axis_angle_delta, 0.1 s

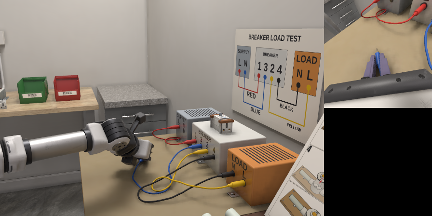R 708 -289 18, 67 44 -60, 54 -84 -1, 11. Camera 213 -1001 401, 61 75 -25, 78 -63 -1

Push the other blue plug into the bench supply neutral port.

position: 0.1 0.1 2.5; rotation: -0.49 0.76 -0.43 3.5; gripper: 0.0
